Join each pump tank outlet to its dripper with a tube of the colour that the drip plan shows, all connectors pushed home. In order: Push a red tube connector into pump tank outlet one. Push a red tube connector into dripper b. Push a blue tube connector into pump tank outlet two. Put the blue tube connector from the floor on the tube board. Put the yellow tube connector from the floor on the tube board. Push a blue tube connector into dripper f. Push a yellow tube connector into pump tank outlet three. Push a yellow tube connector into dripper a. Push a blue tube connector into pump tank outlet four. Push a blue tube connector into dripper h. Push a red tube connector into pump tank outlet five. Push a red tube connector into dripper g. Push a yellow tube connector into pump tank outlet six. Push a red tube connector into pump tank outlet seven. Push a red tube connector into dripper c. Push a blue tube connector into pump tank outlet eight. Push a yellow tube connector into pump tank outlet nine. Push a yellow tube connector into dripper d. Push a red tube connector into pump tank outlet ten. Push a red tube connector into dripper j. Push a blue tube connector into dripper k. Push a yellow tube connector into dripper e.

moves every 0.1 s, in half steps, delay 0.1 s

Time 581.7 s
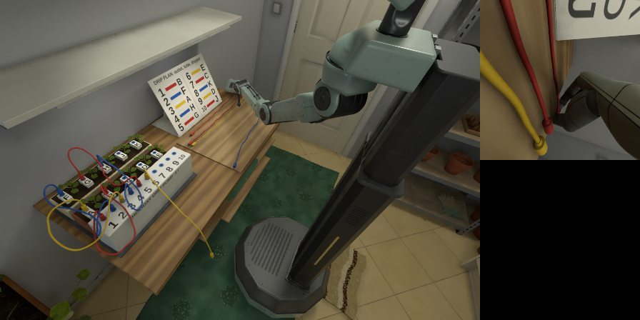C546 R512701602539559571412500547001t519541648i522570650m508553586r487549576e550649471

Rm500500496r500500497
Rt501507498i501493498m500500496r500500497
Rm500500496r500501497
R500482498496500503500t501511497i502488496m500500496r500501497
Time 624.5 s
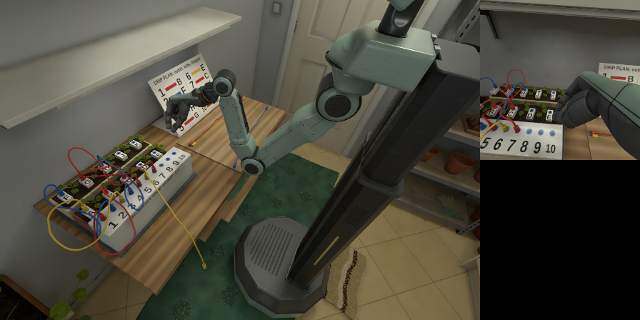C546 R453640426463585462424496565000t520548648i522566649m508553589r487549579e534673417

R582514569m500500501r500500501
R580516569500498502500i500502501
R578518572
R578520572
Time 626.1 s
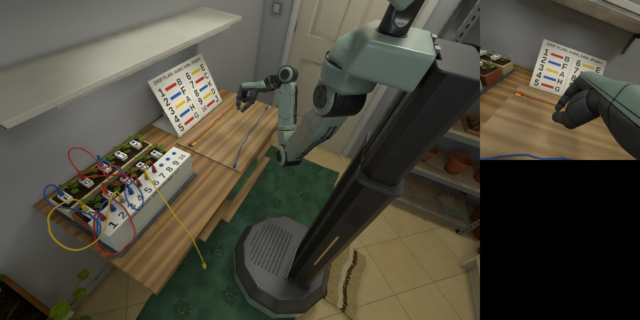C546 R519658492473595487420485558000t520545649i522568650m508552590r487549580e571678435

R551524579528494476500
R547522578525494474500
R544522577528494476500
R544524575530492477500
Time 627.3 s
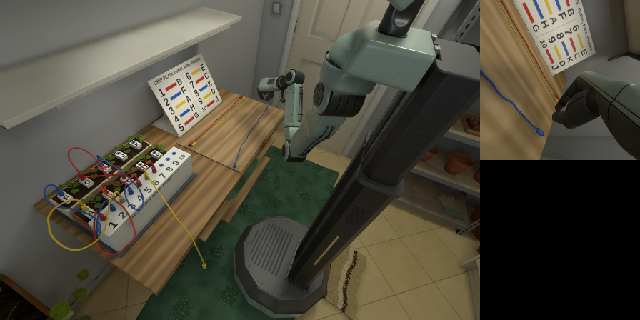C546 R552674545510584553407489536000t520545649i522568650m508552590r487549580e578677438

R525516542521498492500
hold
R498500502504500499500
hold
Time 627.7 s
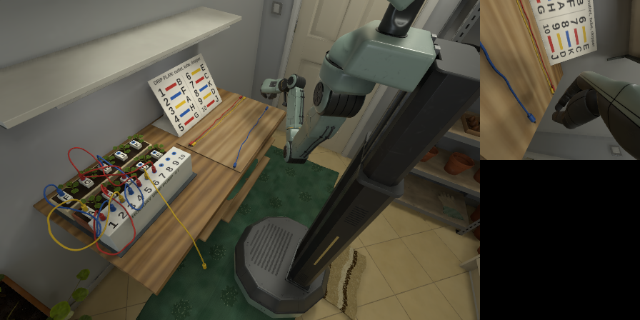C546 R556676551513579561406489534000t520545649i522568650m508552590r487549580e578677437

hold
hold
hold
R500534498500504500500
R501568496500508500500
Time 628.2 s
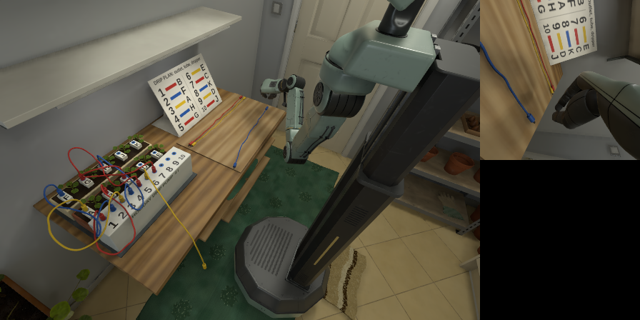C546 R556678551514578561407489535000t520545649i522568650m508552590r487549580e578678435

R501580496500508500500
R500574498500508500500
R500558498
R500538502500502500500
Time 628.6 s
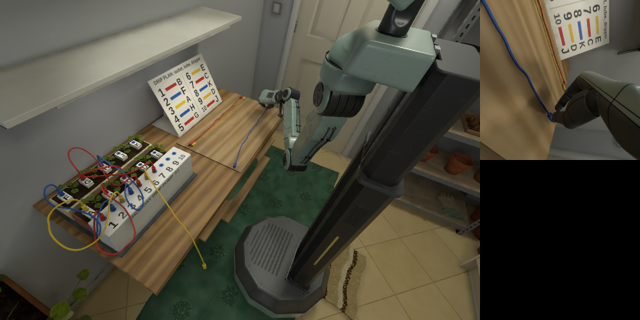C546 R556694550517579559409490540000t520545649i522568650m508552590r487549580e578681427

R507518515498504500500
R514504528496506501500
R519500535496506503500
R520498539496504503500
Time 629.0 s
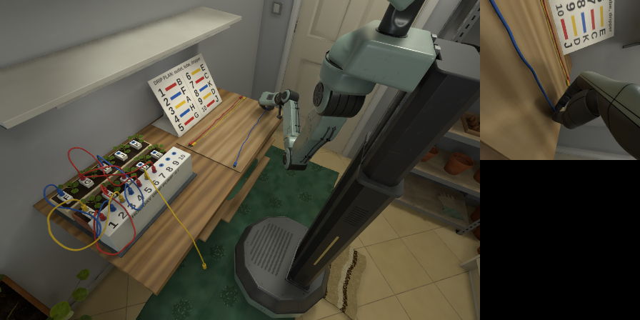C546 R559697555518580557411490543000t520545649i522568650m508552590r487549580e578679432

R521498541496504501500
R521498541496504501500
R520498539496502503500
R520498539498502502500
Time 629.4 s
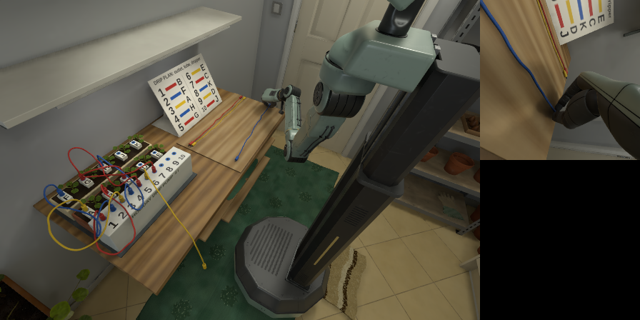C546 R563697564518582554412490546000t520545649i522568650m508552590r487549580e580676441

R520500537
R517502531t500499500i500501500
R510502518500500500500t500495500i499505500
Rt500492500i499508500
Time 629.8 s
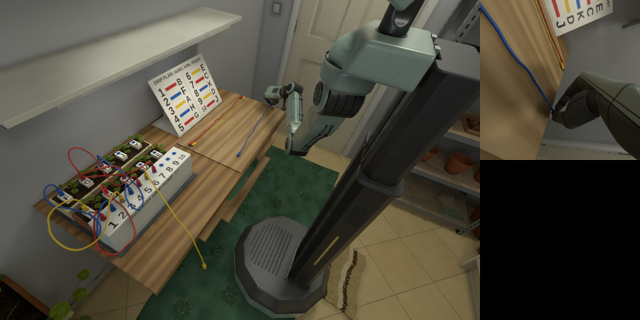C546 R567697571518583553412490546000t520543649i522569650m508552590r487549580e581673447

Rt500490500i499510500
Rt500492500i499508500
hold
hold
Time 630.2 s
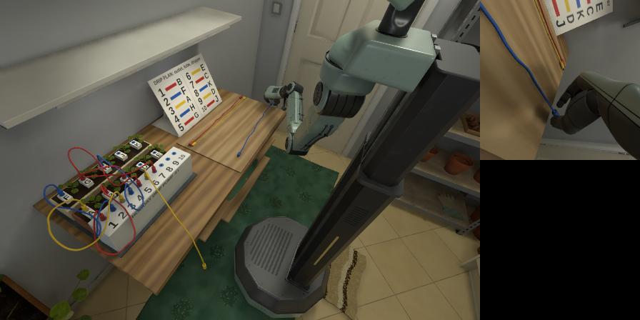C546 R567697571519582553412490547014t520533649i521579650m508553590r487549580e581673447

hold
R500498500
R500494502
R503490505
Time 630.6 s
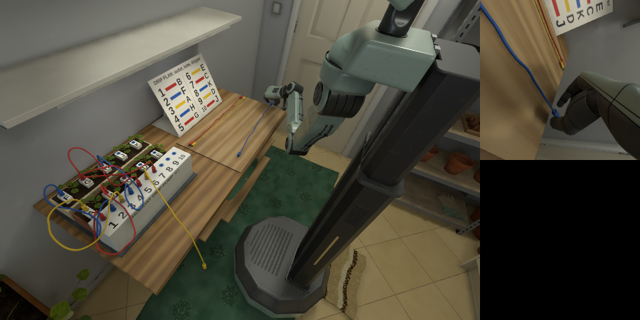C546 R567697571519582553412490547015t520532649i521580650m508553590r487549580e581673447

R503492505
hold
hold
hold
R498506500510500490500
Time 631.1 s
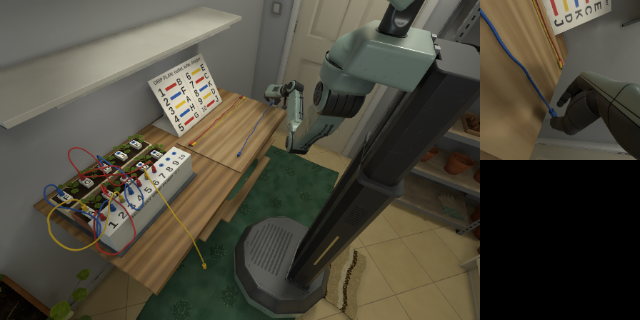C546 R568696572519582553412490547015t520532649i521580650m508553590r487549580e581672448

R496512501521500481500
R496512499524500479500
R496512501524500477500
R496512501524500477500
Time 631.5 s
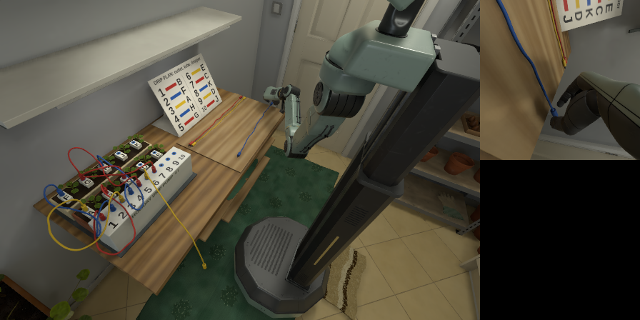C546 R568697572529571564411495546015t520532649i521580650m508553590r487549580e578676440

R498512500522500479500
R500508500514500489500
R498502500505500497500
hold
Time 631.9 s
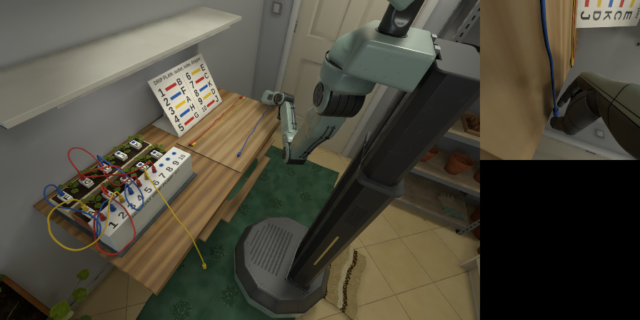C546 R567699573537558573411500545015t520532649i521580650m508553590r487549580e577678436

hold
R502506498t500501500i500499500
R501510496502500500500t500505499i500495499m500500499r500500499
R501508496t500502500i500498500m500500499r500499500
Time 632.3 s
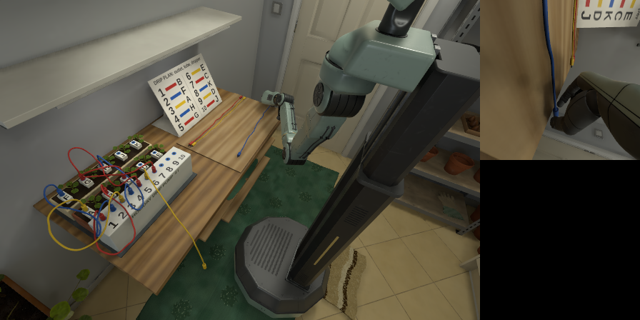C546 R568700573537558573411500545014t520533649i521579650m508553590r487549580e577678435

Rt500504500i500496500m500500501
Rt500503500i501496500m500500501r500500501
Rt500504500i501495500
Rt500504500i501495500
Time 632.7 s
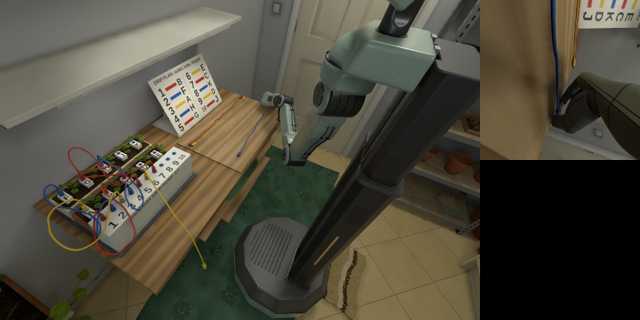C546 R568701572537557573411500545006t520538649i521574650m508552590r487548580e577678435

Rt500504500i500496500
Rt500504500i500495500
Rt500501500i500498500
Rt500504498i501495498m500500498r500500498
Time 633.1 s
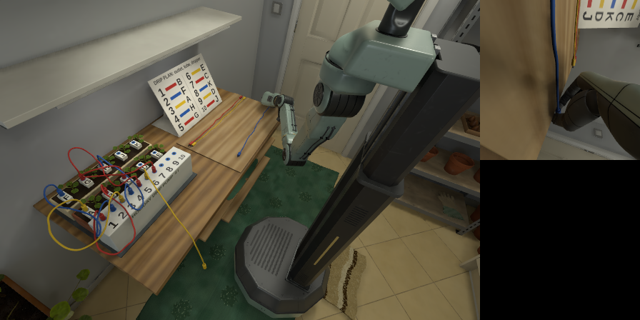C546 R568700572537557573411500545002t520541649i521570651m508552590r487548580e577678435

Rt500507497i501493497m500499496r500500496
hold
Rt501508498i501493498m500500496r500500496
Rt501506499i501494499m500500496r500500497
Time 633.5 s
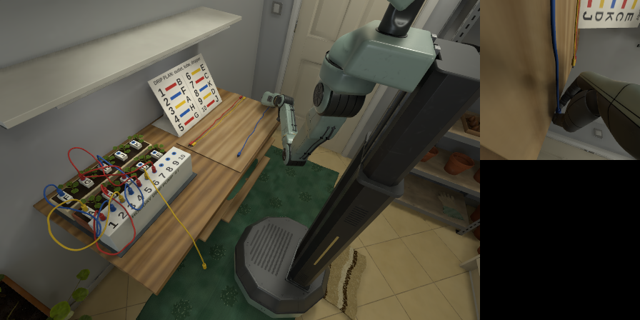C546 R568700572537557573411500545000t519541648i522569650m508552586r487548576e577678435

Rt501504499i501497499m500500496r500500497
Rt501503500m500500496r500501497
Ri500497499m500501498r500501498
Rt500501500i500499500m500500501r500500501
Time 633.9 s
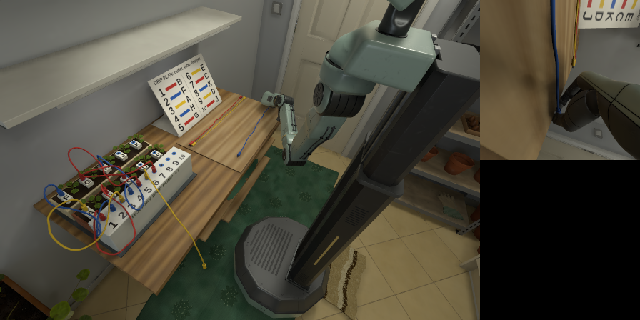C546 R568700572537557573411500545001t520541649i522570650m508552581r487549572e577678435

Rt500500499i500500501r500499502
Rt500499499i500501500
Rt500499500m500500501
Rt500499500i500501499
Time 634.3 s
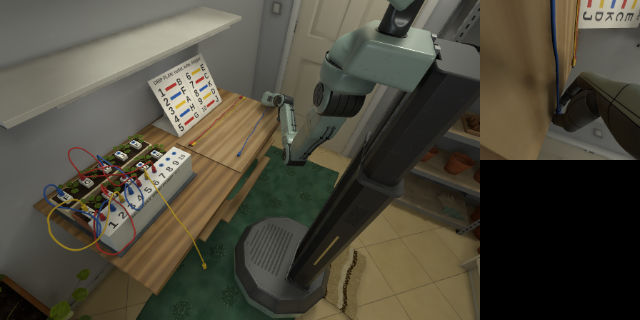C546 R568700572537557573411500545003t520540648i522571651m508552583r487548574e577678435

Rt500497500i500503500
Rt500494500i499509500m500500502r500500502
Rt500494500i498511500m500500503r500500504
Ri498507500m500499504r500500504
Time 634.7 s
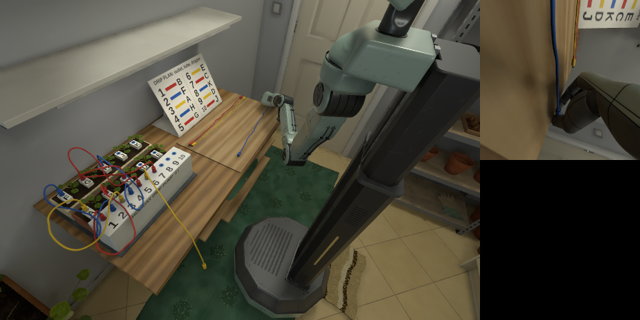C546 R568700572537557573411500545010t519535648i521577650m508552584r487548575e577678435

Ri499501500m500500503r500500503
R500496500504498497500m500500503r500500502
R500492498509498494500m500501502
R500492498507498496500i500499500
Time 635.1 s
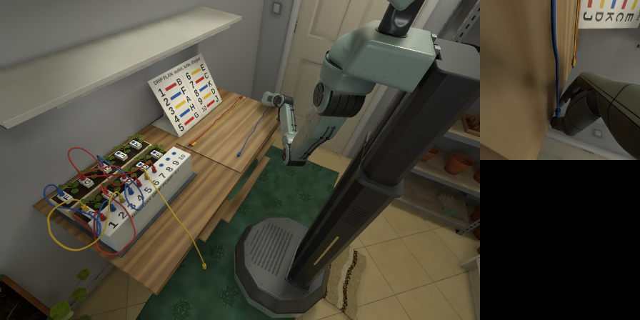C546 R568700572537555575410500545014t519533648i520580650m508552588r487548579e577679434

hold
R500500500502500500500
hold
R500500500
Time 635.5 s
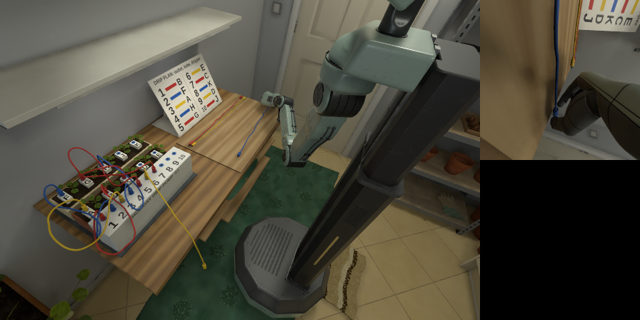C546 R567699572537553576410500544014t519533648i520580650m508552589r487548579e577679433

hold
hold
R500504502500504500500t500501501i500498500
R498508502502506500500t500501500i500497499
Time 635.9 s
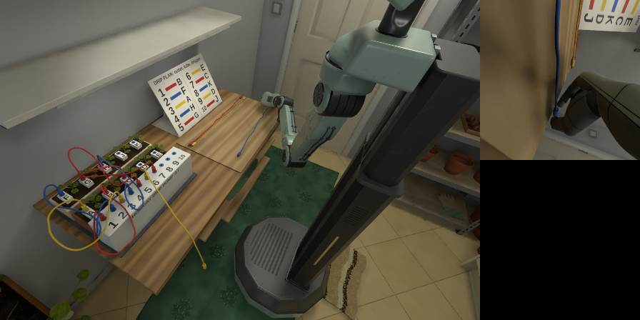C546 R568699572538552576410500544014t519533648i520580650m508552589r487548579e577679433

Rt500506499i501493498m500500497r500501498
Rt500502500i500497500m500500501r500500501
R500500500t500503500i500498501r500500501
Rt500502501i500499501
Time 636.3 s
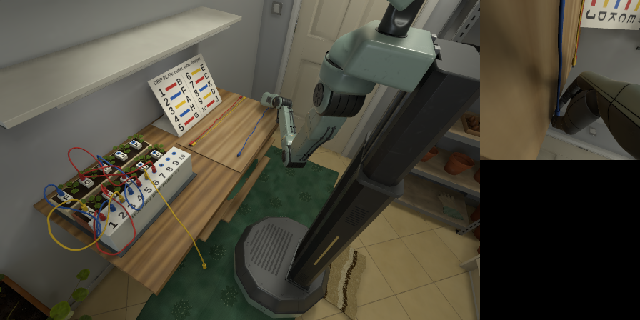C546 R567700573540552576411500546008t519536648i521575650m508552589r487548579e577679433

Rt500503500i500496500
Rt500504500i501495500
Rt500505500i501495500
Ri501495500
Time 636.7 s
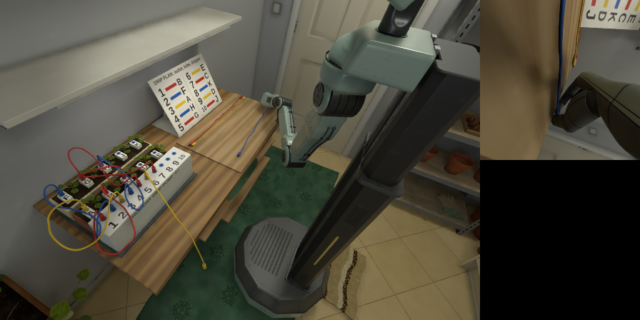C546 R568700573540552576411500546003t520540649i521571650m508552590r487548580e577679433

Rt500501499i500498499m500500499
Rt501505498i501494498m500500497r500500498
Rt501507497i501493497m500499496r500500496
Rm500500496
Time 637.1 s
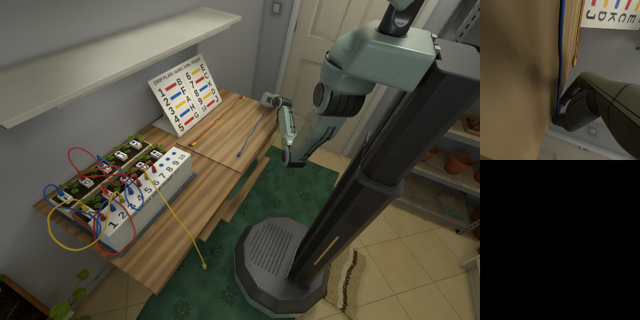C546 R567700573540552576411500546001t520540648i522570650m508552588r487548579e577679433

Rt500507498i501493498m500500496r500500496
Rm500500496r500500497
Rm500500496r500500497
Rm500500496r500501497
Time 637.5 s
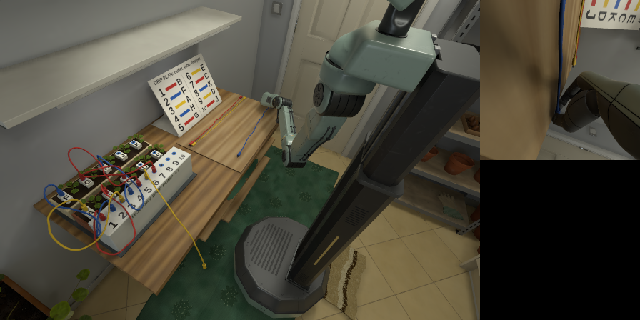C546 R567700573540552576411500546001t519541648i522569650m508552583r487549574e577679433

hold
R500484498496502503500t501511497i501489496m500500496r500501497
R498456498489504506500t502513497i502487496r500501497
R494430491482504512500m500501497
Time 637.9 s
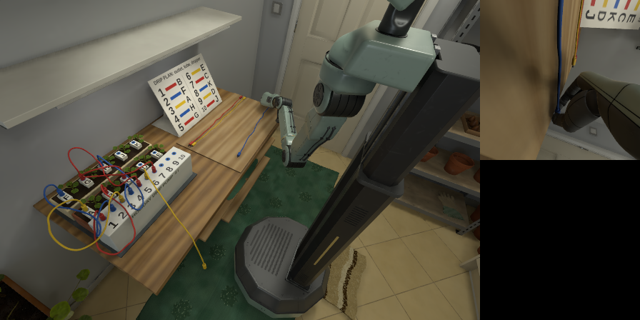C546 R567698572539554574412500547001t520541648i522569650m508552578r487550570e577678435

R487418478477504519500r500501498
R485410468472506522500t501513496m500501499r500501499
R482410465470508523500
R480412463470508523500
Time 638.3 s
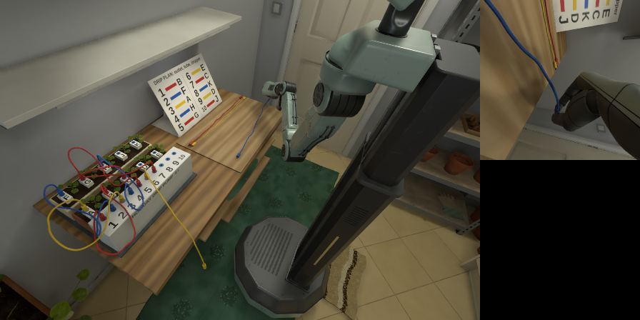C546 R564680567533571562414496551001t520541648i522569650m508554576r487551568e576675443

R480412463468506523500
R477410460468506523500
R477408456468508523500
R474408454470508523500
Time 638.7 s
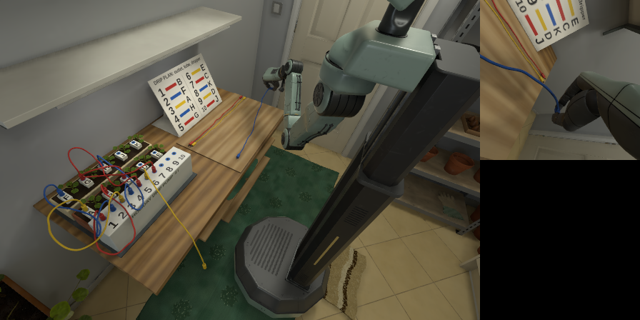C546 R559661557522588542418493556001t519542648i522569650m508554576r487551568e576667457

R470408453470506523500
R469412449476504523500
R471416447485504528500
R470422445491504535500
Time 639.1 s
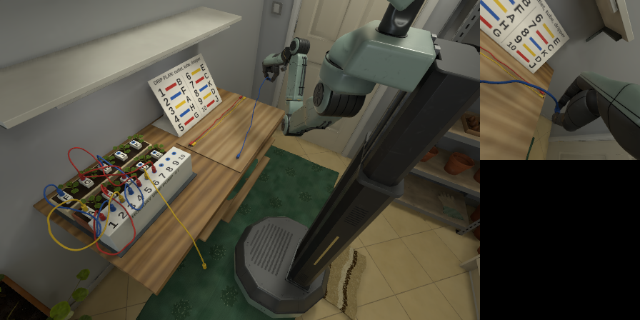C546 R552642545507597525422490561001t519542648i522569650m508554576r487551568e576658467

R471426447494502538500
R471428447494500538500
R471430447489498537500
R469432449485496536500
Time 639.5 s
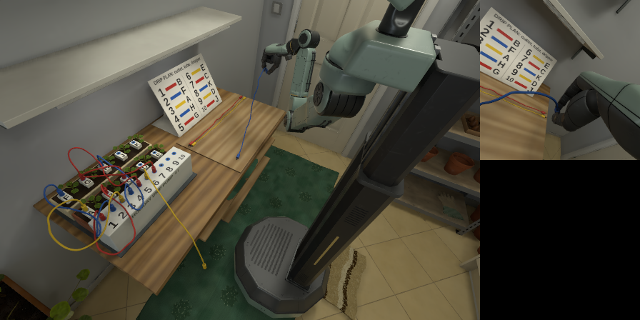C546 R544626533481596521428472563001t519542648i522569650m508554576r487551568e580656470

R469430449483494536500
R469428449481492535500
R467428448476490532500
R465426448473490528500
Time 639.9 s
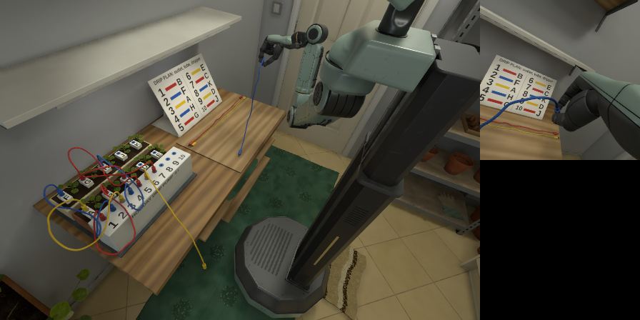C546 R536610521456590507434462565001t519542648i522569650m508554576r487551568e583651474

R462422447473490526500
R460420445470490523500
R460422443470492521500
R460422443469492517500t503513496i502487495
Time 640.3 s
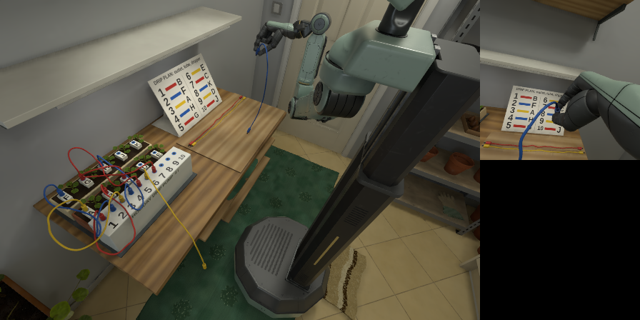C546 R527592508441580485436465568001t519542648i522569650m508554576r487551568e581642482

R460422445468490515500
R471442459476494511500
R488476482
hold
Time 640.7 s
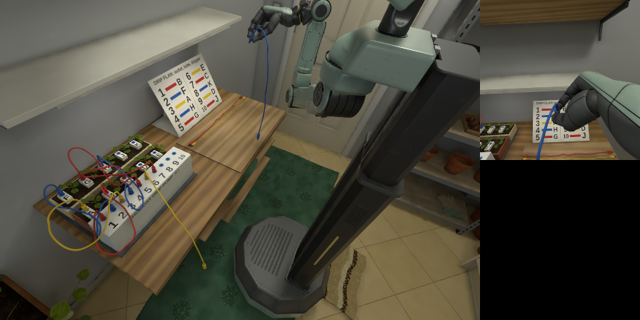C546 R519578497436570468435472571001t520541648i522569650m508554576r487551568e578635487

hold
R500500500500498500500
hold
hold
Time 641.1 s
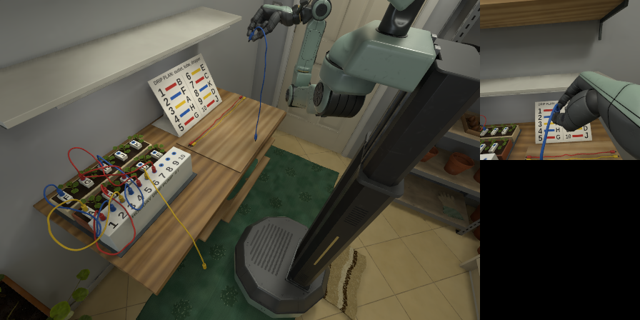C546 R519578497436569468435472571001t520541648i522569650m508554576r487551568e578635487

hold
hold
hold
hold
